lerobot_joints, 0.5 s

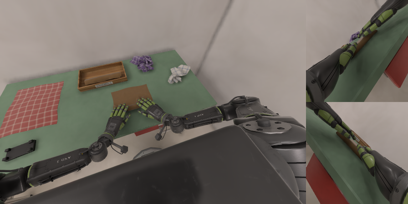R joints 34 51 -93 123 -37 -49 90, 364 -77 835, 41 23 -88, 76 45 47, 30, tips 55 104 74, 27 144 97, 4 153 102, -17 145 97, -40 123 85. L joints 35 51 -95 124 -38 -51 90, 359 79 836, 41 -22 -89, -77 44 -46, 29, tips 55 -104 75, 27 -143 97, 4 -153 102, -17 -144 98, -40 -122 85. Torso joints 479. Base. Head -18 58. Camera 87 -21 1433, 50 -16 -85, -31 -95 0
{"right_j1.pos": 33.8, "right_j2.pos": 51.0, "right_j3.pos": -92.6, "right_j4.pos": 122.8, "right_j5.pos": -37.3, "right_j6.pos": -48.9, "right_j7.pos": 89.6, "right_grip.pos": 31, "right_thumb_x.pos": 55.2, "right_thumb_y.pos": 103.8, "right_thumb_z.pos": 74.1, "right_index_x.pos": 26.7, "right_index_y.pos": 143.8, "right_index_z.pos": 96.6, "right_middle_x.pos": 4.2, "right_middle_y.pos": 153.0, "right_middle_z.pos": 102.4, "right_ring_x.pos": -17.3, "right_ring_y.pos": 144.7, "right_ring_z.pos": 97.3, "right_little_x.pos": -40.3, "right_little_y.pos": 123.2, "right_little_z.pos": 85.1, "left_j1.pos": 34.9, "left_j2.pos": 51.0, "left_j3.pos": -94.6, "left_j4.pos": 123.6, "left_j5.pos": -37.6, "left_j6.pos": -50.9, "left_j7.pos": 90.1, "left_grip.pos": 31, "left_thumb_x.pos": 55.2, "left_thumb_y.pos": -103.8, "left_thumb_z.pos": 74.6, "left_index_x.pos": 26.5, "left_index_y.pos": -143.1, "left_index_z.pos": 96.6, "left_middle_x.pos": 4.0, "left_middle_y.pos": -153.4, "left_middle_z.pos": 101.7, "left_ring_x.pos": -17.4, "left_ring_y.pos": -144.3, "left_ring_z.pos": 97.6, "left_little_x.pos": -39.8, "left_little_y.pos": -122.4, "left_little_z.pos": 85.3, "t1.pos": 478.7, "forward.pos": 0.0, "left.pos": 0.0, "turn_left.pos": 0.0, "pan.pos": -17.9, "tilt.pos": 58.0}

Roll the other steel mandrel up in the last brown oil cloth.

{"right_j1.pos": 32.5, "right_j2.pos": 50.5, "right_j3.pos": -92.5, "right_j4.pos": 121.5, "right_j5.pos": -39.2, "right_j6.pos": -48.4, "right_j7.pos": 90.6, "right_grip.pos": 31, "right_thumb_x.pos": 55.2, "right_thumb_y.pos": 103.7, "right_thumb_z.pos": 74.2, "right_index_x.pos": 26.6, "right_index_y.pos": 143.3, "right_index_z.pos": 97.4, "right_middle_x.pos": 4.1, "right_middle_y.pos": 153.1, "right_middle_z.pos": 102.2, "right_ring_x.pos": -17.2, "right_ring_y.pos": 144.7, "right_ring_z.pos": 97.3, "right_little_x.pos": -40.3, "right_little_y.pos": 122.5, "right_little_z.pos": 85.7, "left_j1.pos": 33.4, "left_j2.pos": 50.5, "left_j3.pos": -94.6, "left_j4.pos": 122.5, "left_j5.pos": -39.6, "left_j6.pos": -50.8, "left_j7.pos": 91.0, "left_grip.pos": 31, "left_thumb_x.pos": 55.5, "left_thumb_y.pos": -103.4, "left_thumb_z.pos": 74.2, "left_index_x.pos": 26.9, "left_index_y.pos": -143.3, "left_index_z.pos": 96.5, "left_middle_x.pos": 3.9, "left_middle_y.pos": -153.5, "left_middle_z.pos": 101.6, "left_ring_x.pos": -17.4, "left_ring_y.pos": -144.4, "left_ring_z.pos": 97.5, "left_little_x.pos": -39.7, "left_little_y.pos": -122.5, "left_little_z.pos": 85.2, "t1.pos": 478.7, "forward.pos": 0.0, "left.pos": 0.0, "turn_left.pos": 0.0, "pan.pos": -17.8, "tilt.pos": 58.0}
